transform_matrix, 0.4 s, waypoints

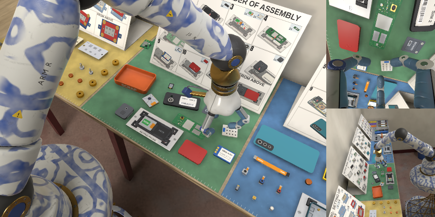R 527 -140 44, -1 -12 -99, 99 -11 0, 47, tips 0 -32 134, 27 16 133, -27 15 132. Base. Camera 141 -272 647, 44 39 -81, 65 -76 -1
matrix: 0.113 0.994 -0.010 0.527 0.986 -0.113 -0.118 -0.140 -0.119 0.004 -0.993 0.044; gripper: 0.047; thumb: 0.000 -0.032 0.134; index: 0.027 0.016 0.133; middle: -0.027 0.015 0.132
base: 0.000 0.000 0.000

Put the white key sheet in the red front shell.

matrix: 0.039 0.998 0.056 0.563 0.994 -0.033 -0.107 -0.180 -0.105 0.060 -0.993 0.030; gripper: 0.048; thumb: 0.000 -0.032 0.133; index: 0.028 0.016 0.132; middle: -0.028 0.016 0.133
